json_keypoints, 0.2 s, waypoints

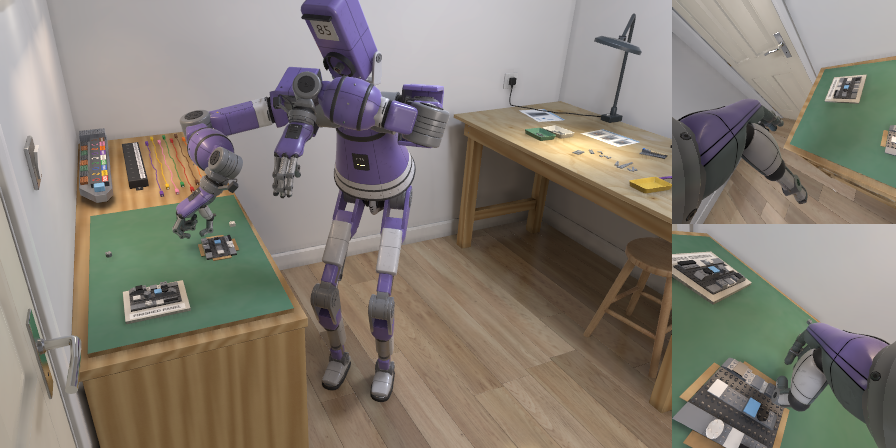R 512 -328 41, 0 0 -100, 66 -76 0, 11, tips 18 29 107, 18 66 107, 6 43 74, -10 40 66. L 532 -39 250, 0 0 -100, -100 0 0, 96, tips 15 12 123, 21 -106 124, 4 -106 125, -13 -107 122. Base. Camera 1662 457 766, -84 -28 -46, -31 95 0
{"right": {"points": [512.3, -328.6, 160.6, 501.9, -316.4, 40.6, 522.4, -340.1, 40.5], "thumb": [17.7, 28.5, 106.9], "index": [17.7, 66.3, 107.4], "middle": [6.3, 43.3, 74.3], "ring": [-9.9, 40.2, 66.2]}, "left": {"points": [532.2, -38.5, 370.3, 474.2, -38.7, 250.3, 590.2, -38.6, 250.3], "thumb": [15.1, 12.0, 123.1], "index": [21.1, -105.7, 124.2], "middle": [4.0, -106.3, 125.3], "ring": [-12.5, -106.9, 121.6]}, "base": [0.0, 0.0, 0.000]}

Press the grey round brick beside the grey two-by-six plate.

{"right": {"points": [559.0, -422.2, 160.7, 547.0, -411.5, 40.8, 571.2, -431.5, 40.6], "thumb": [17.9, 28.8, 106.7], "index": [18.4, 66.1, 107.8], "middle": [6.3, 43.1, 74.7], "ring": [-9.9, 40.2, 65.6]}, "left": {"points": [532.2, -38.6, 370.4, 474.2, -38.7, 250.4, 590.2, -38.7, 250.4]}, "base": [0.0, -0.4, 0.000]}
